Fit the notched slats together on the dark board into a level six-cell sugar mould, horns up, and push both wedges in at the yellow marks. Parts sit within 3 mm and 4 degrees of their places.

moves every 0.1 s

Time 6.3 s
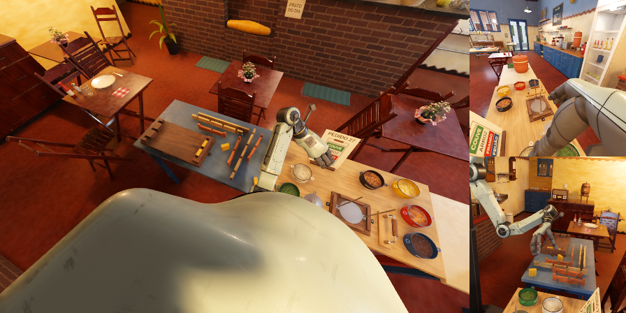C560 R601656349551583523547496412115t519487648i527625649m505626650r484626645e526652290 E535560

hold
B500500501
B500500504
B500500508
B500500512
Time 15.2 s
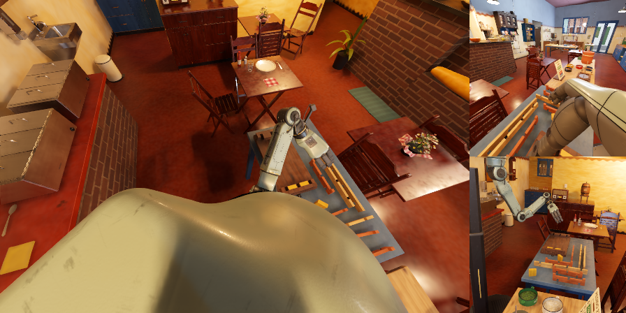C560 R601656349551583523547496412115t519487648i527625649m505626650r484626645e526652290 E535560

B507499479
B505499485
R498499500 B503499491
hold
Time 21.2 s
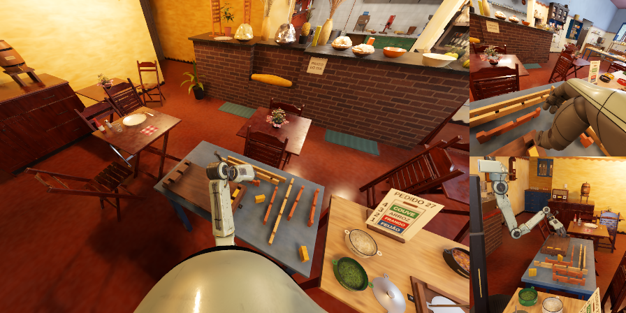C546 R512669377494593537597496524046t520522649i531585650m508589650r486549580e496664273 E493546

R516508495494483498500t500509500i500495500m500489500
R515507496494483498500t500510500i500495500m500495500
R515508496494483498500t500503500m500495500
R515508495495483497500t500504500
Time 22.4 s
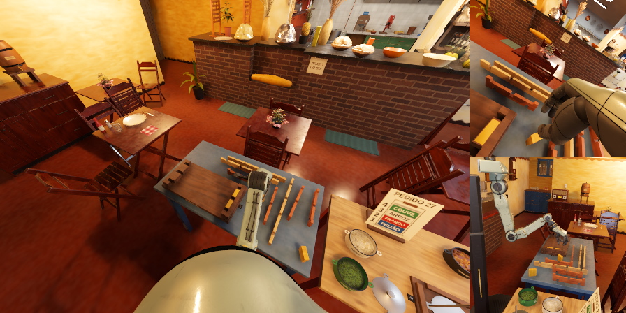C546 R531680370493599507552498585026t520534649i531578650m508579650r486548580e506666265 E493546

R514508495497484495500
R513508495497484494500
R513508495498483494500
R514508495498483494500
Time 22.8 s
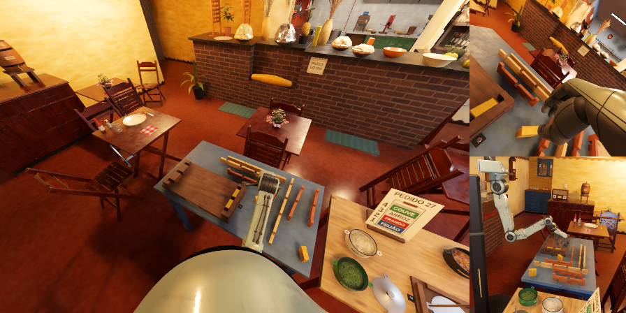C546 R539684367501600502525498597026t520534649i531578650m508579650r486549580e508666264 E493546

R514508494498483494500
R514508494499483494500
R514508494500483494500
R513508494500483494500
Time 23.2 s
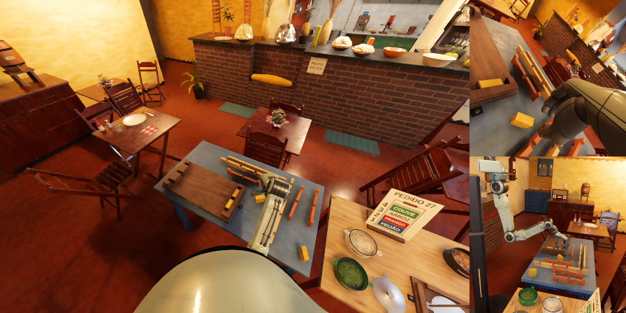C546 R545687365509600502501498600026t520534649i531578650m508579650r486549580e510666263 E493546

R513508494500483494500
R514509494500483494500
R514509494501483494500
R514508494502484494500
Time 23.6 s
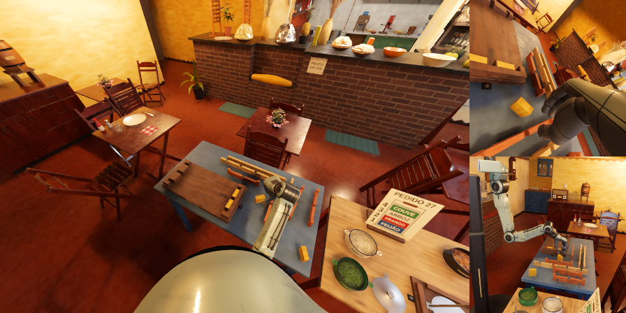C546 R552691362519598507471499596026t520534649i531578650m508579650r486549580e512666262 E493546

R514508493502484494500
R514508493502483494500
R514509493502483494500
R515509493503483494500
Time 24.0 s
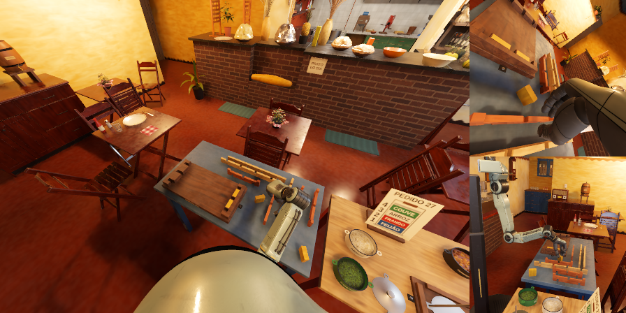C546 R558695359525596516447499585026t520534649i531578650m508579650r486549580e515666262 E493546

R515509493503483494500
R515508493503483495500
R515508492504483495500
R515509492504483495500
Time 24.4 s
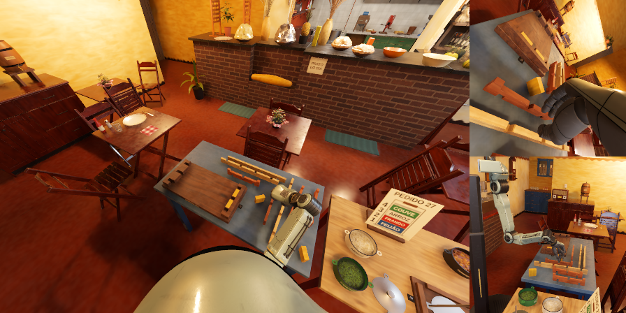C546 R565699356526592529426499568026t520534649i531578650m508579650r486549580e518665262 E493546

R514509493504484496500
R514508494504485497500
R511508495503488497500
R508508497502491498500
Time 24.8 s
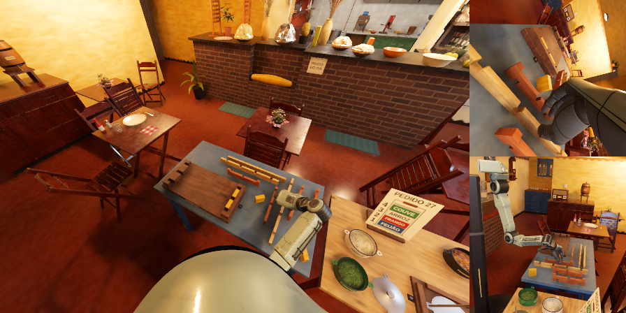C546 R570702354523589540414500551026t520534649i531578650m508579650r486549580e523664263 E493546

R504507498501495499500
R501505499
hold
R500501500
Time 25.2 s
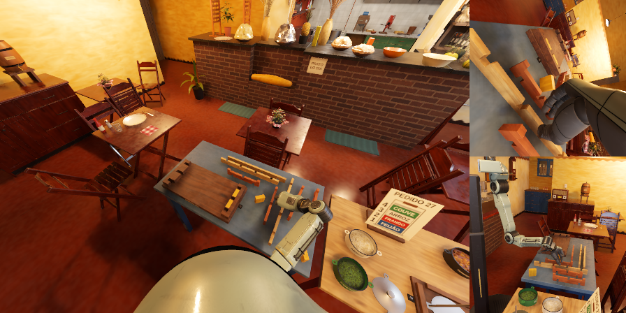C546 R571704354522588541412500548026t520534649i531578650m508579650r486549580e524664263 E493546

hold
R500500500
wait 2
R499503500
R499506501
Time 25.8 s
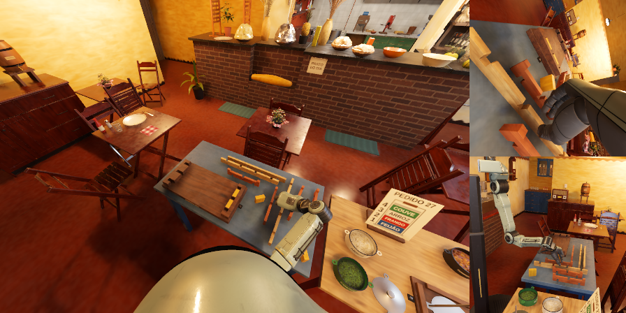C546 R571705354523588541413500549026t520534649i531578650m508579650r486549580e524664263 E493546

R500510501
R500513501
R500513500
R499512500
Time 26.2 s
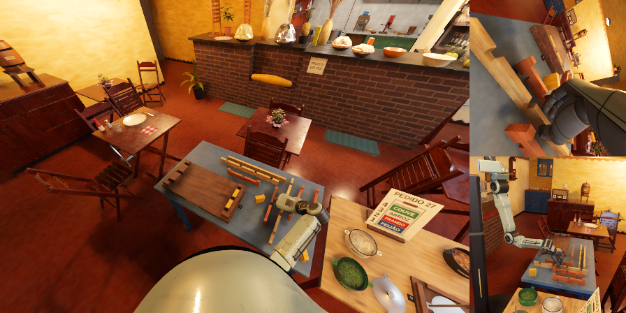C546 R571711355523588541413500548026t520534649i531578650m508579650r486549580e524664263 E493546

R499509500
R500505500
hold
R500501500
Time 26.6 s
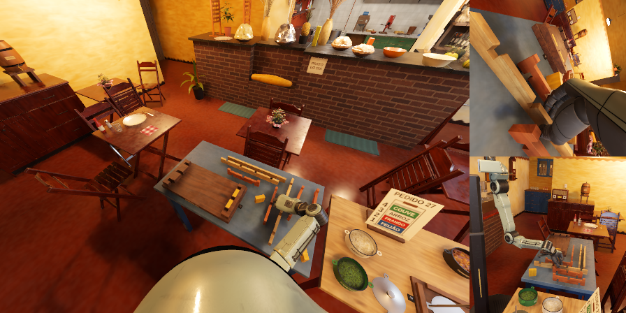C546 R571713355523588541413500548026t520534649i531578650m508579650r486549580e523664263 E493546

R500500500
hold
Rt500503500i500497500m500498500
Rt500506500i500493500m500495500
hold
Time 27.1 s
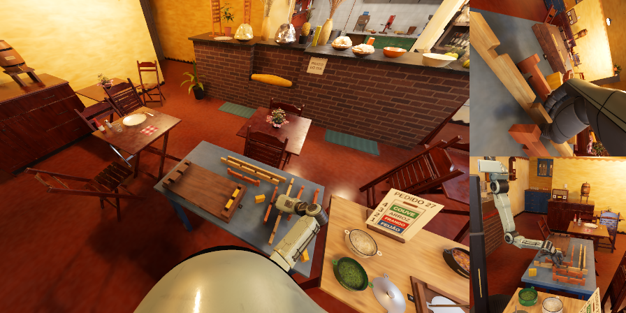C546 R571713355523588541413500548018t520537649i531574651m508576650r486549580e523664263 E493546

Rt500505500i500493500m500495500
Rt500505500i500493500m500495500
Rt500505500i500495500m500495500
Rt500500499i500499499m500495500
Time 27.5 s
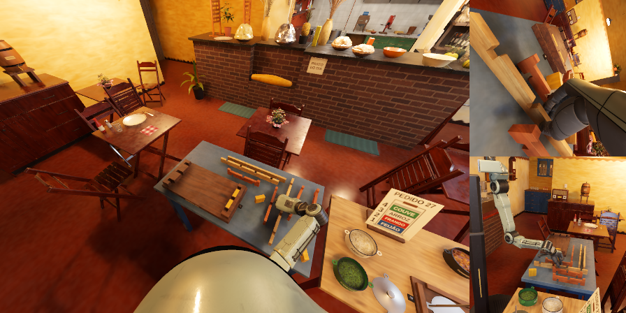C546 R571713355523588541413500549011t520540650i531569651m508571650r486549580e523664263 E493546

Rt500500499m500495500
Rt501517495i498489496m500494497r500500498
Rt503532488i497482494m499489493r500500496
Rt505543480i495477491m498484490
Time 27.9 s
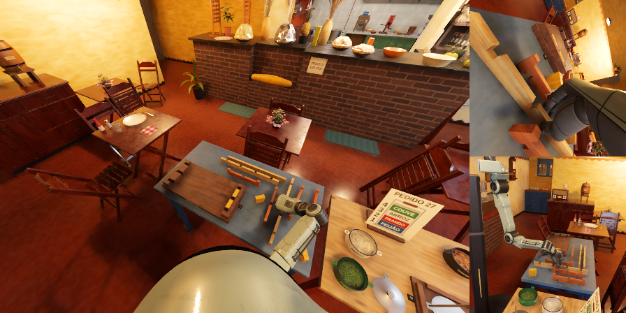C546 R571713355523588541413500549008t519541649i532568650m508569650r486549577e523664263 E493546

R500497500t505541481m498483491r500500496
R500492500r500500497
R499481500r500500497
R496473501500501500500i498476490r500501497
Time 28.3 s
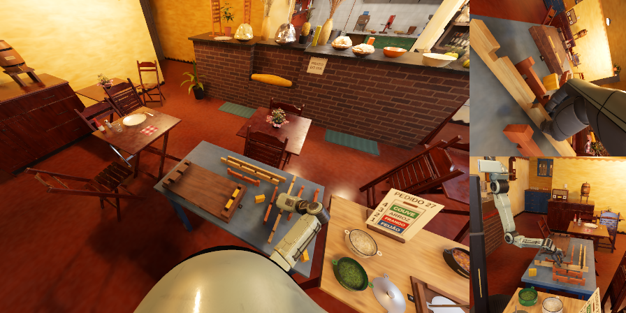C546 R571709355523588541413500549007t518542648i528569651m506569650r486549574e523664263 E493546

R487468502500504500500
R477465503500507500500m501483491r500501497
R467464505500511500500
R460466506500514500500i504474489r500501497
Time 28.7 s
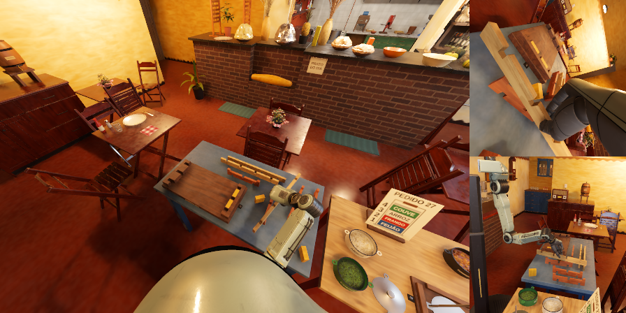C546 R559692356528589537420501560007t519542649i522569651m507568649r486550570e517666261 E493546

R457470507500514500500
R457475507500514500500t503539482r500501498
R457484507500515501500
R457493507501515501500i498476489r500501499
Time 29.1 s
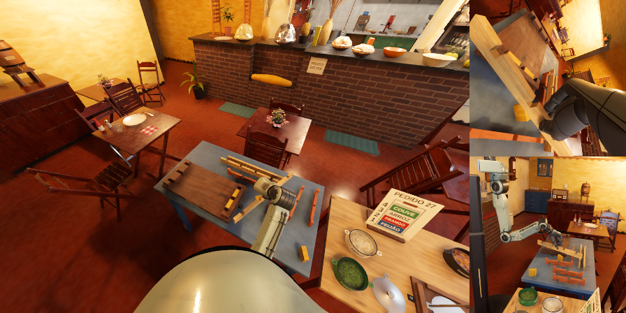C546 R543683359535589530434501575007t520542649i528568651m508568649r486551568e508668255 E493546

R457498507501514501500
R457499507501514500500
R458500507501514500500t502540481i497478490
R458500506500514501500
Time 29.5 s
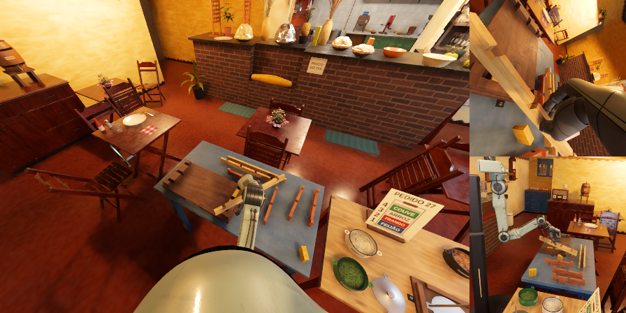C546 R522683362542589520455501589007t519542649i533566650m508569650r486552567e502669250 E493546

R459499507500514501500
R459499507501513501500t505540482i492482492m499481490
R459500507501514501500i492484493
R458500507500514501500
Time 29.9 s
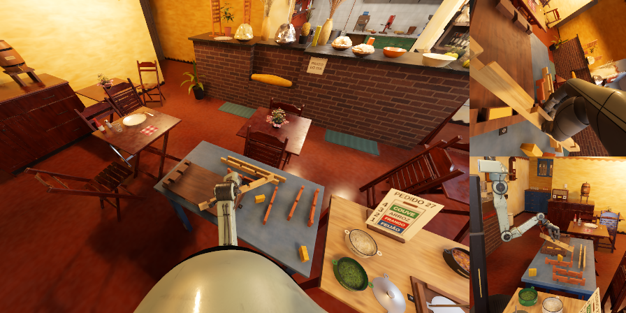C546 R503683364545589511476500597006t515543648i532566650m511571650r486552567e499668253 E493546

R457500507500514501500t509539482i495481491
R458499507500515501500
R458499507500515501500t511539482i494481492m495479489
R457500508500514501500
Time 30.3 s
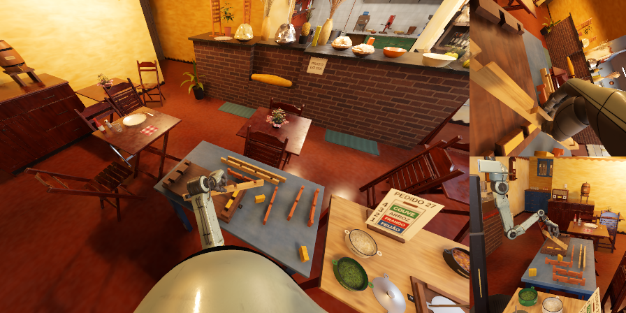C546 R484683367545589501499500600006t515542648i531566650m512570650r486552567e493666263 E493546

R457500508500514500500
R458499507499515500500
R458499507499515501500t511539482i496479490
R458499507500514501500
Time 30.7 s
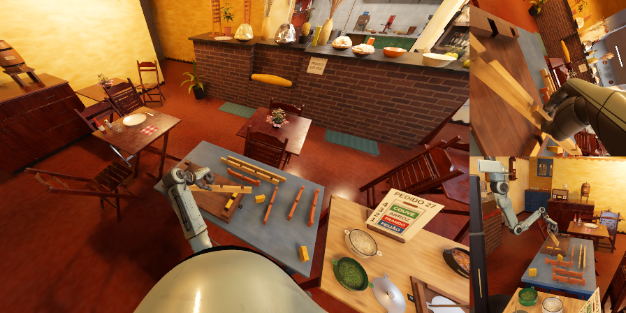C546 R467683369544589491519500598007t516542648i530567651m511570650r486552567e481661275 E493546

R460499507500514501500
R461499507500513501500
R465501506500512500500
R472504505500510500500
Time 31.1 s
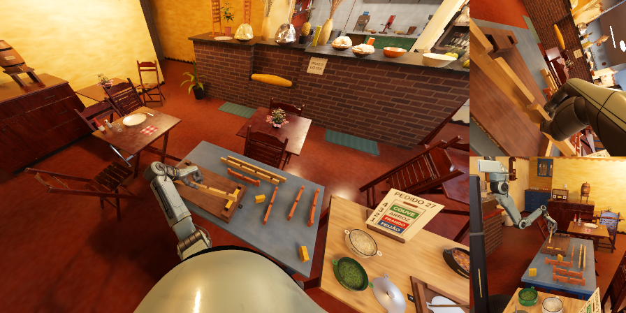C546 R450683372542589482539500592007t518542649i528567650m511569649r486552567e468653286 E493546

R479509503500507501500t510540481i498477490
R485513502500505501500
R491515501500503501500
R496515501i502475489m497483491
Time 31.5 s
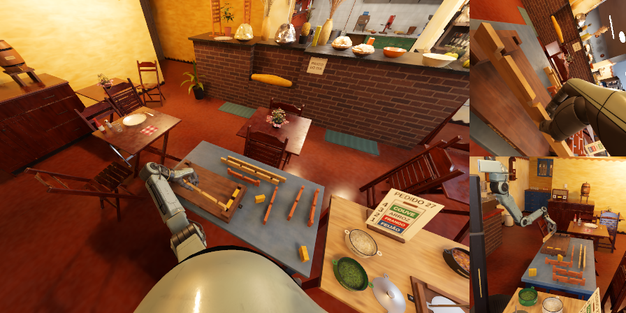C546 R443689373539589478547501588007t520541649i524568650m510567649r486552567e462649290 E493546

R499513501
R500510500
R500507500
R500505500t506540481i499476489
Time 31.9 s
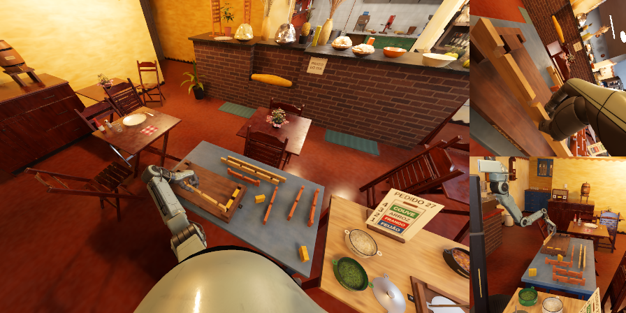C546 R442694373539589479547500588007t521541649i527568651m510567649r486552567e462649290 E493546

R500503500
R500501500500501500500
hold
Rt505540482i498477490
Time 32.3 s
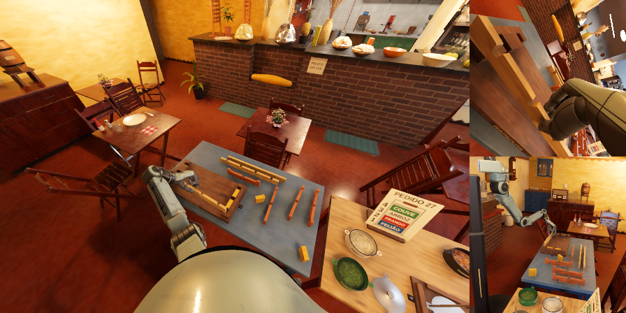C546 R442695373539589478548500588007t522541649i529568651m510567649r486552567e462649290 E493546

hold
Rt503540481i495480491
Ri490488495m496482490
hold
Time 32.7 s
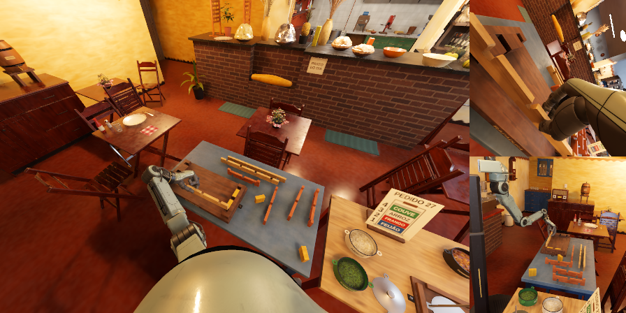C546 R442694373539589478548500588007t520541649i532568651m506568649r486552567e462649290 E493546

R501500499t506541481i495481492m498483491
Ri495477490m502488494
hold
Rt504539482i492481492m501486493
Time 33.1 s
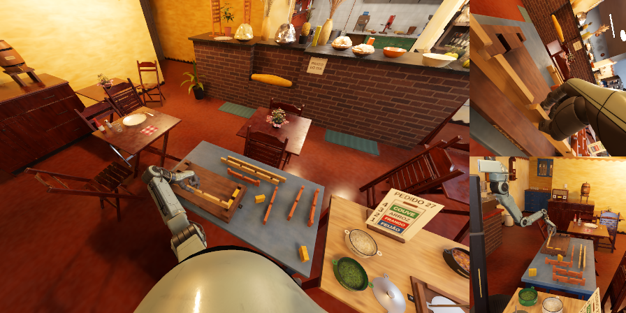C546 R443695373539589478548500588007t521541649i538565650m507570650r486552567e462649290 E493546

Rt504536485i491487495
Rt504533487m499485493
R500500500501499500500t504530488i494484494
R499500500501498500500t504528489m499487494
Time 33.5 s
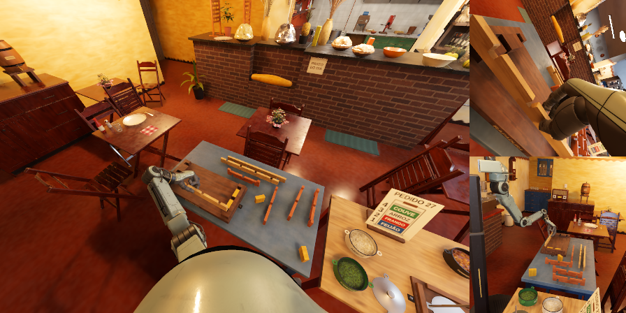C546 R442695373539590479547500588008t521542649i533569651m507569649r486552567e463649289 E493546

Rt504528489m500488495
R500500500501498500500t504527490m500489495
hold
R500500500501498500500t504526490
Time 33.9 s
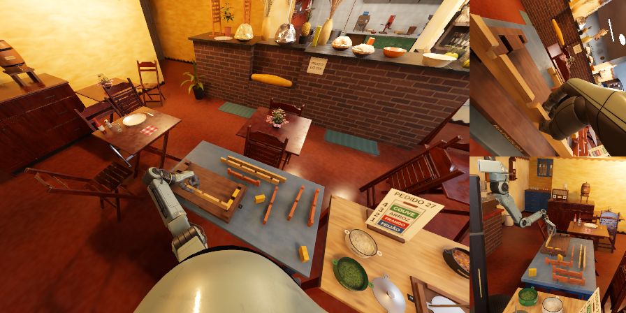C546 R442695373540590481545499589008t521542649i533568651m508570650r486552567e463650288 E493546

hold
R500500500
hold
hold
hold
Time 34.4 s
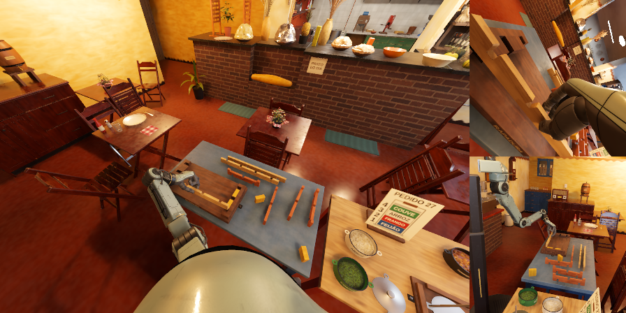C546 R442695373540590482544498590008t521542649i533568651m508569650r486552567e463650288 E493546

R500499500501500500500
R500500500502501500500
R499500499502501499500
R499500499502501499500
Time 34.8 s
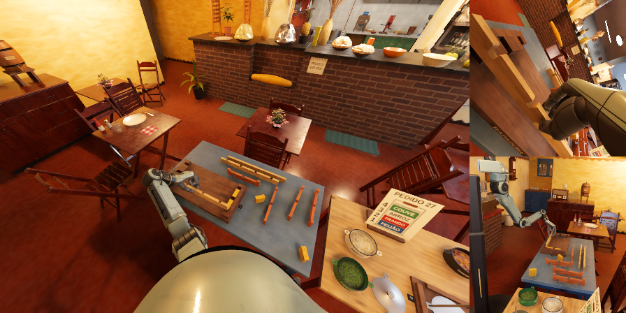C546 R442695373540590484544496589008t521542649i533568651m508569650r486552567e463651287 E493546

R500500500502502499500
R500500500502502499500
R500500500502501499500
R500500500502501499500
